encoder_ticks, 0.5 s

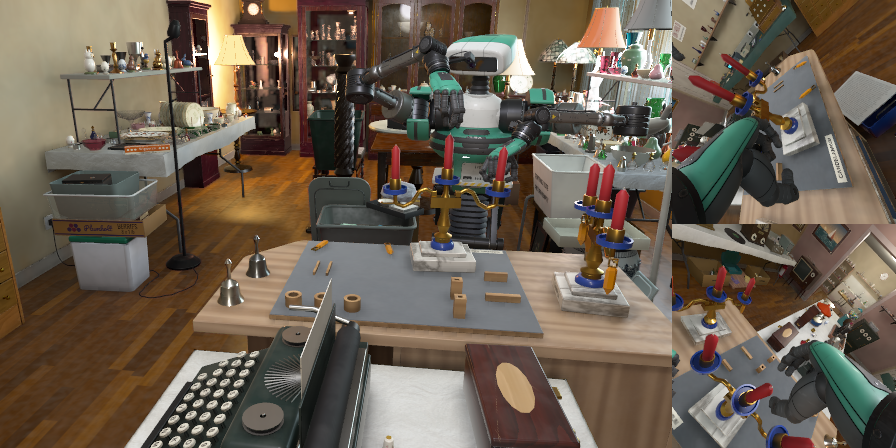R joints 118 40 -86 92 91 -74 31, 529 -83 421, 5 3 -100, 90 42 6, 40, tips 15 20 124, 24 74 125, 6 74 125, -10 40 66, -21 39 60. L joints 98 58 -88 126 85 -56 2, 408 69 229, 16 6 -99, -41 91 -1, 20, tips 16 -22 106, 17 -72 108, 6 -43 74, -10 -40 66, -22 -39 59. Torso joints 347. Base. Camera 1972 -55 609, -92 -22 -32, -23 97 0
3389,2501,1070,3092,3085,1203,2396,40,15,20,124,24,74,125,6,74,125,-10,40,66,-21,39,60,3157,2703,1042,3480,3012,1406,2076,20,16,-22,106,17,-72,108,6,-43,74,-10,-40,66,-22,-39,59,347,0,0,2048

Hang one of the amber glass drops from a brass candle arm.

3386,2504,1069,3097,3083,1206,2398,40,15,20,124,24,74,125,6,75,125,-10,41,66,-21,39,60,3098,2447,979,3368,2792,1451,2232,21,16,-22,106,16,-71,107,6,-43,74,-10,-40,67,-21,-38,59,349,0,0,2048
